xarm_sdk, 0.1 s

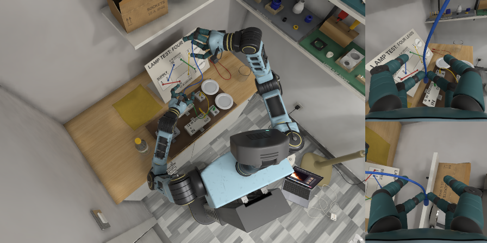R 543 3 610, 60 71 -37, 24 28 93, 66, tips 19 -41 131, 19 41 131, -19 9 127, -19 -9 126. L 504 47 318, 69 -66 -29, -72 -66 -20, 66, tips 19 41 131, 19 -41 131, -19 -9 127, -19 8 127. Base. Camera 35 256 1260, 33 -14 -94, -39 -92 0
right.set_servo_cartesian([542.8, 3.4, 610.2, 111.9, -0.2, 139.8])
right.set_gripper_position(503)
right.move_thumb(18.6, -41.1, 131.1)
right.move_index(18.6, 41.2, 131.2)
right.move_middle(-18.6, 8.8, 126.9)
right.move_ring(-18.6, -8.8, 126.3)
left.set_servo_cartesian([504.2, 47.2, 317.6, -145.2, -69.2, -80.4])
left.set_gripper_position(501)
left.move_thumb(18.6, 40.9, 130.7)
left.move_index(18.6, -41.1, 131.1)
left.move_middle(-18.6, -9.0, 126.9)
left.move_ring(-18.6, 8.4, 126.6)
base.move(0.0, 0.0, 0.0)

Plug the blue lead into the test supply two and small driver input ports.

right.set_servo_cartesian([543.4, 8.3, 551.6, 117.2, -12.2, 133.1])
right.set_gripper_position(504)
right.move_thumb(18.7, -41.5, 130.3)
right.move_index(18.6, 41.1, 131.2)
right.move_middle(-18.6, -4.7, 119.3)
right.move_ring(-18.6, 4.6, 119.1)
left.set_servo_cartesian([494.2, 66.0, 306.7, -148.2, -70.3, -77.0])
left.move_thumb(18.6, 41.1, 130.7)
left.move_index(18.6, -40.6, 131.1)
left.move_middle(-18.6, 4.5, 119.8)
left.move_ring(-18.6, -4.6, 119.6)
base.move(-0.1, 0.2, 0.0)
